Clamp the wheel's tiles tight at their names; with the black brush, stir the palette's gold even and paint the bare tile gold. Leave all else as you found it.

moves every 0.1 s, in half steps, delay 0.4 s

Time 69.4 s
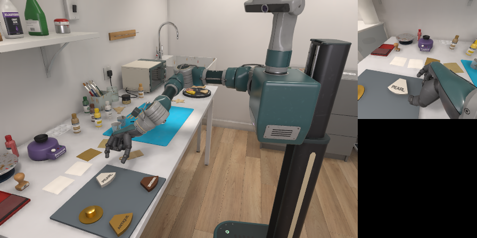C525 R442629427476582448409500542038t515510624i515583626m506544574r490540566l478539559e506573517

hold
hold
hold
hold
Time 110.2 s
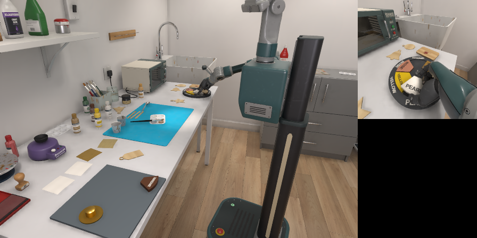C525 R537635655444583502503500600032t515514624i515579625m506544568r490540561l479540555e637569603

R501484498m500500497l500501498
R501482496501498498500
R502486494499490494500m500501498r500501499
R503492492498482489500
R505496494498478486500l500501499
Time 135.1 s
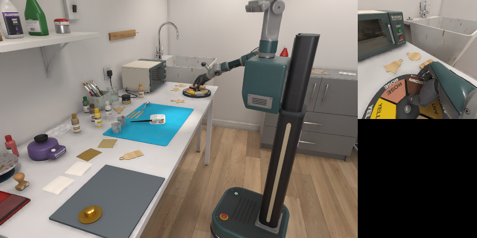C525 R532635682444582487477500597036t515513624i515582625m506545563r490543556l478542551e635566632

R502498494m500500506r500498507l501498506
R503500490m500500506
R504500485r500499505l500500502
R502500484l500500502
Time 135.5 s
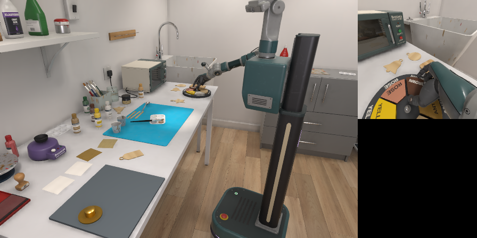C525 R532635682444582487477500597038t515511624i514583625m506544567r490542559l478541553e635566632

R501500488
R502498494
Ri501499500
R500494497
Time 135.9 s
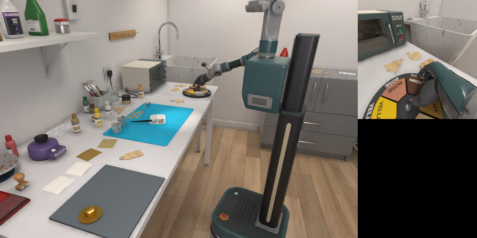C525 R532636681444582487477500597038t515511624i514583625m506544574r490540565l478540558e636566632

R500488500
R499476502
R500462503
R494458485500498500500
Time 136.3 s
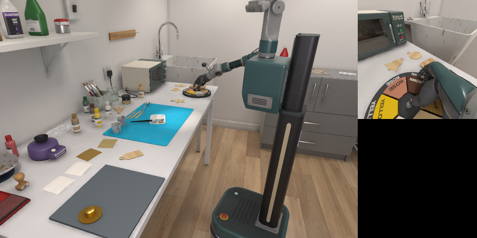C525 R532636680444582487477500597038t515511624i515584625m506544574r490540566l478539559e637566632

R484468458501496498500
R470476430502492497500
R460480410506488495500
R454482395508484493500
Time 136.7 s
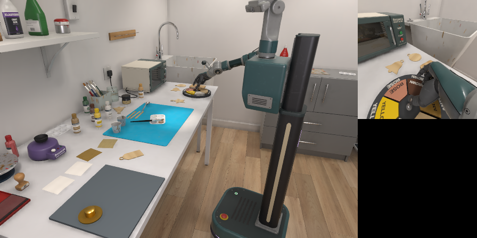C525 R532630681444582487477500597038t515511624i515583625m506544574r490540566l478539559e638565631

R454488392509482492500
R454492392509480492500
R454496392509478492500
R452498391510476490500
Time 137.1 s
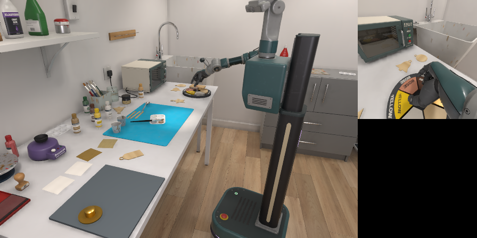C525 R525625665447584486471498596038t515511624i515583625m506544574r490540566l478539559e637565631

R452498391510474490500e437482507
R452498391510474490500
R454496392511474488500
R455498393511474488500
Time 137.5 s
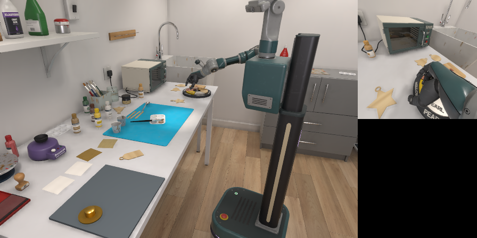C525 R516624643455588484457494590038t515511624i515583625m506544574r490540566l478539559e628564633

R454498392511472488500e418478496
R452498391511472488500e410478490
R452498391511472488500e403478482
R452498391511474488500e401478475
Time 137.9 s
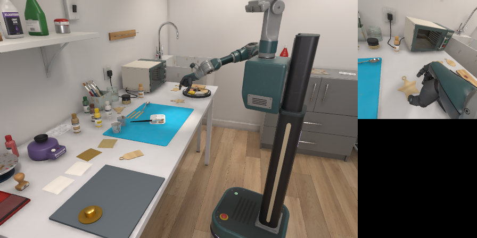C525 R506624620465592484440491579038t515511624i515583625m506544574r490540566l478539559e612560634

R454498392511474488500e401480468
R454498392511474488500e403478459
R454498392510474490500e405480453
R454498392510474490500e407486447
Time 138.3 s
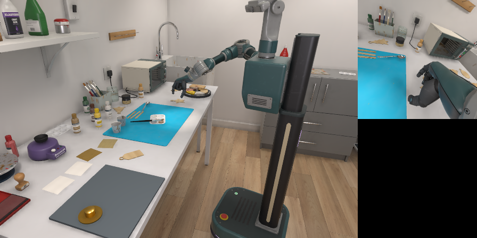C525 R496624597476596485424491565038t515511624i515583625m506544574r490540566l478539559e592555630

R454498392510476490500e409486438
R455500391510476490500
R453498389510478493500
R452498391509480494500
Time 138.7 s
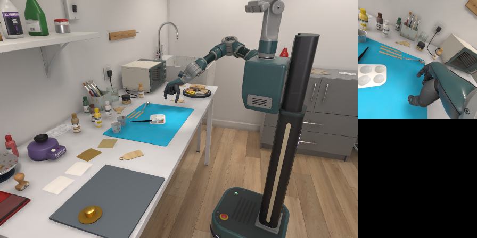C525 R487624575487599490413493548038t515511624i515583625m506544574r490540566l478539559e571550620

R454498392508482493500
R459500401506484492500
R467498415506486495500
R476498442504492498500
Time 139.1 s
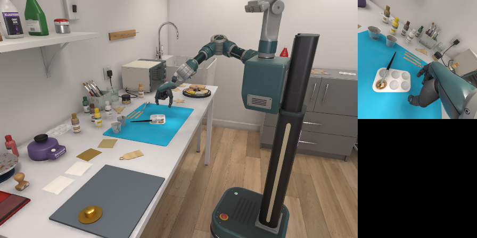C525 R477624552495600496406496533038t515511624i515583625m506544574r490540566l478539559e553548604

R490498473
R499500494
hold
hold
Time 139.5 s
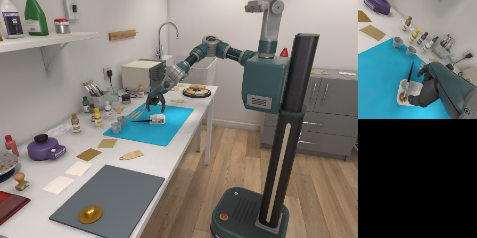C525 R469624533500600500402500522038t515511624i515583625m506544574r490540566l478539559e542549590

hold
hold
B500504502
B499512505
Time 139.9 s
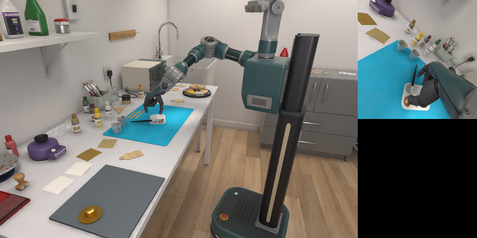C525 R469624531500600500402500521038t515511624i515583625m506544574r490540566l478539559e542549589

B497522508
B496531511
B496539514
B495545517
B494551519
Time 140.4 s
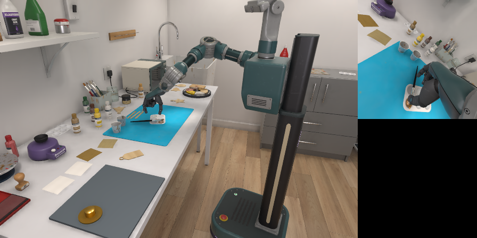C525 R467624526500600500402500520038t515511624i515583625m506544574r490540566l478539559e539549584

B493557521
B492561522
B491564524
B491566525
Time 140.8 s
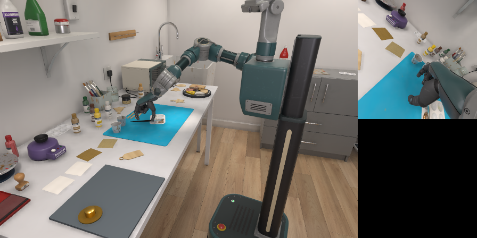C525 R458624502500600500401500516038t515511624i515583625m506544574r490540566l478539559e528549564

B492568525
B492568525
B492566524
B492562523
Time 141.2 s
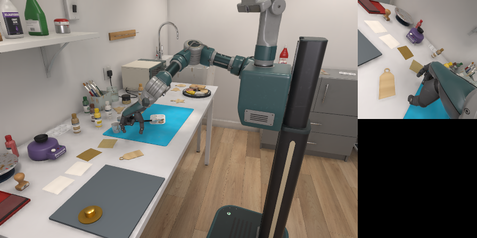C525 R449624466500600500400500509038t515511624i515583625m506544574r490540566l478539559e515549533

R503498500 B492559522
B493554520
B494548518
B495541515
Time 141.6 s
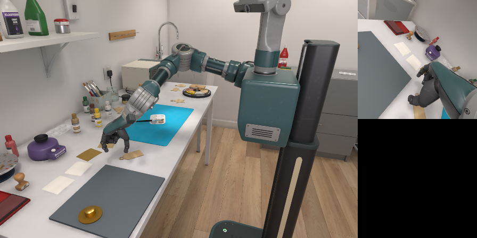C525 R442624428500600500400500502038t515511624i515583625m506544574r490540566l478539559e502549500

B496534513
B497526510
B498517506
B499508503
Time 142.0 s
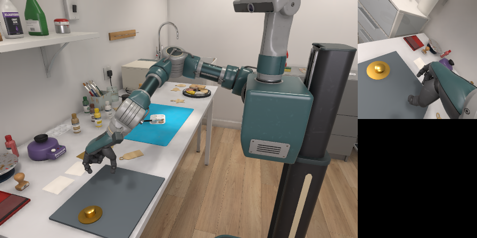C525 R438624400500600500400500496038t515511624i515583625m506544574r490540566l478539559e495549475

hold
hold
hold
hold
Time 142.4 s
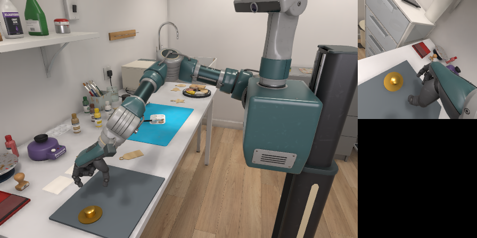C525 R437624389500600500400500494038t515511624i515583625m506544574r490540566l478539559e492549465

hold
R500512480t500504500i500496500
R498522466500498500500t500505500i500495500
R500518470i500495500
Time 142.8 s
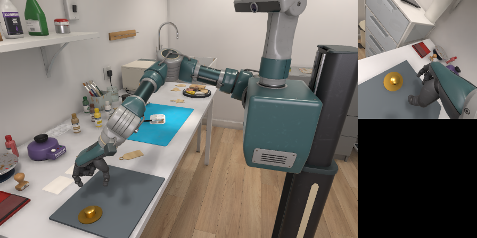C525 R437624389500600500400500494038t515511624i515583625m506544574r490540566l478539559e492549465

Rt500504500i500496500
Ri500496500
Rt499500500i500499500
Rt500502500i500498500
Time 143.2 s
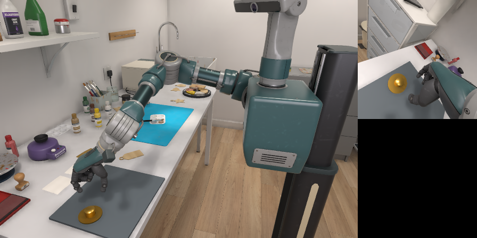C525 R437627384500600500400500493031t515515624i515578625m506544574r490540566l478539559e491552461

Rt500501500i500501500
hold
hold
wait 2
R502500501
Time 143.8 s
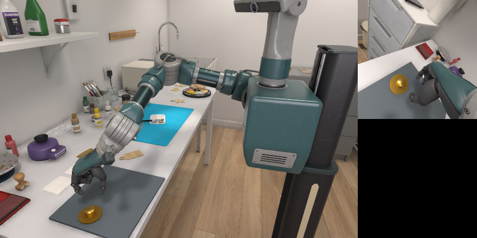C525 R437627384500600500400500493027t515518624i515576625m506544574r490540566l478539559e491552461

hold
R502500501
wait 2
R502510474e492532487
R503524452e486562469
R503538452e487574470
R503540470e493566482
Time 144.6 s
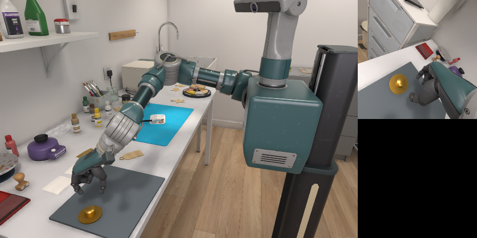C525 R437627385500600500400500493028t515518624i515576625m506544574r490540566l478539559e491552461

R502534487500500500500e496552492
R501524496e500536497
R501512498e500518497
Re500512500
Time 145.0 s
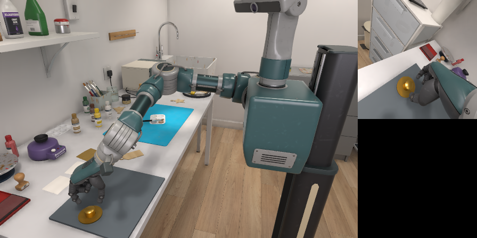C525 R437633377500600500400500493028t515518624i515576625m506544574r490540566l478539559e489565456

hold
hold
hold
hold
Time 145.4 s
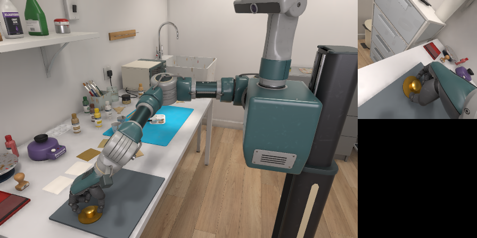C525 R437637376500600500400500493028t515518624i515576625m506544574r490540566l478539559e489570456

Rt500505500i500495500
Rt500511500i500489500
Rt500512500i500488500
Rt500511500i500489500
Rt500501499i500498499
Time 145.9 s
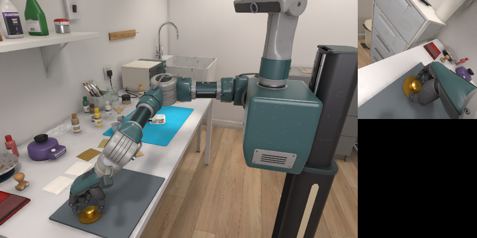C525 R437637376500600500400500493027t515518624i515576625m506544574r490540566l478539559e489570456

Rt501505498i501494498m500500498r500500498l501500498
Rt501509497i502491497m500500497r500500497
Rm500500497l501500497
Rt500511497i501489497m500500497r500500497
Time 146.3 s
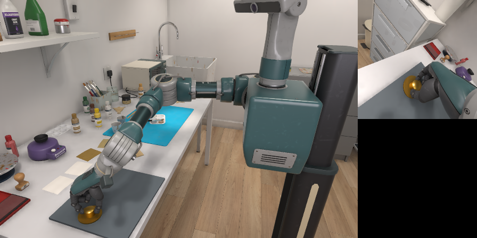C525 R437637376500600500400500493014t515527625i515567626m507544574r490540566l478539559e489570456

Rm500500497r500500497l500500498
R503482500m500500497r500500497l500500498e500502503
R503452500t501511498m500500497r500500497l500501498e501508508
R508432519500504500500e504510528
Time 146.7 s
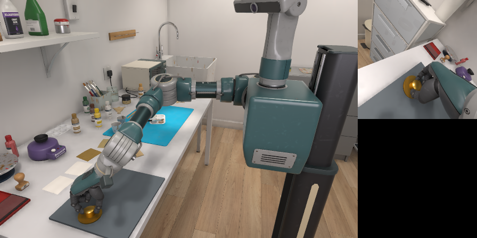C525 R437637376500600500400500493013t515527624i516566625m507544571r490540563l479540556e489570456

R519432552500508500500m500500497r500501497l500501498e509500554
R525446584500512500500
R532472604500516500500m500500497l500501498
R536494612500518500500m500501498r499501499
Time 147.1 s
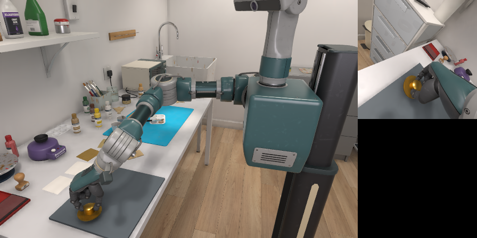C525 R438631376500600500400500493013t515527624i515566625m507544567r491540559l479540554e489571459

R536500615500518500500
R534500614501520498500
R537500613501522498500r500502499
R536500612501522498500
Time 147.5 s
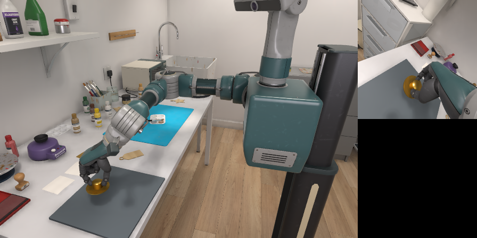C525 R443622395500600500400500503013t515527624i515566625m507544564r491541557l478541552e494568477

R536500612501522498500
R536500612501522498500
R536500612500522500500
R536500612500522500500
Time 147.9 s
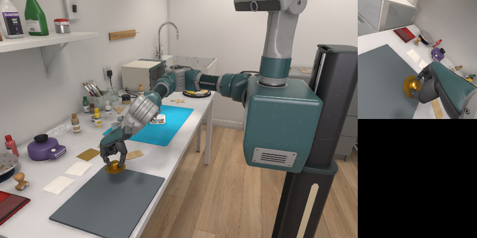C525 R450622419500600499402500518014t515527624i515566625m507545563r490542556l478542551e504568496

R536500612501522498500
R536500612501524498500
R536500612501522498500
R534500611500522500500
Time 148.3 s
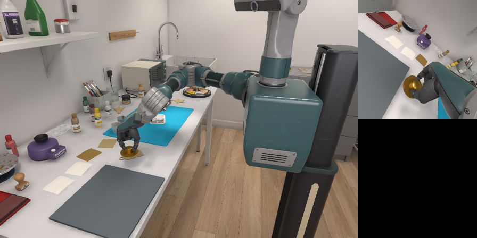C525 R457622444500600499406500534014t515527624i515566625m507545563r490543556l478542551e520567513

R534498611500522500500
R534498611500520500500
R536498612503518500500
R536498612503518500500
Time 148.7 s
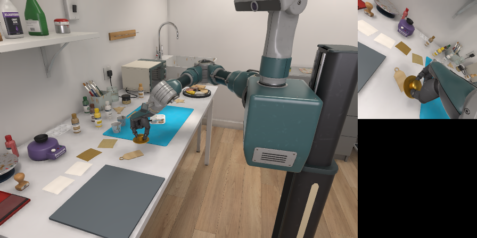C525 R464623468500600500413501548014t515527624i515566625m507545563r490543556l478542551e539568524

R536498612501518498500
R531498601500514500500
R528498586502510501500
R519498557502508501500
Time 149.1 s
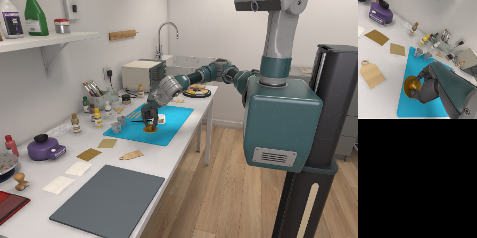C525 R471623493500600500421500561014t515527624i515566625m507545563r490543556l478542551e558568530

R511498526
R502498504
hold
hold
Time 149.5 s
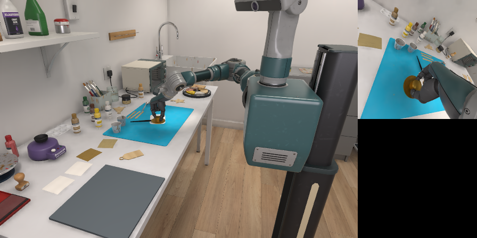C525 R477622513500600500427500568014t515527624i515566625m507545563r490543556l478542551e572568532

hold
hold
R501498496
hold
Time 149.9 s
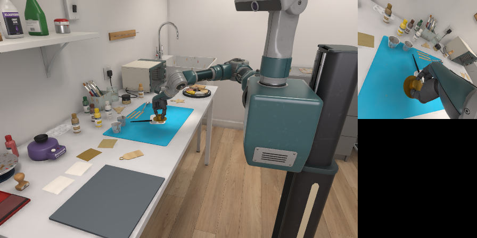C525 R478622515500600500428500569014t515527624i515566625m507545563r490543556l478542551e572568532

hold
R502498497
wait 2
B500497500
B500494499
B500489499
B500485498
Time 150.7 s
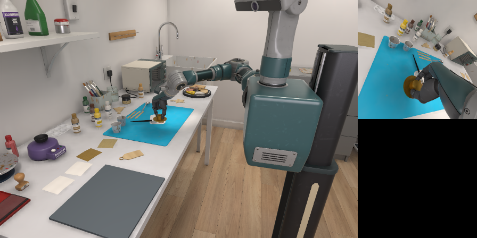C525 R478622515500600500427500569014t515527624i515566625m507545563r490543556l478542551e572568532

B500481498
B500477497
B500473497
B500469497
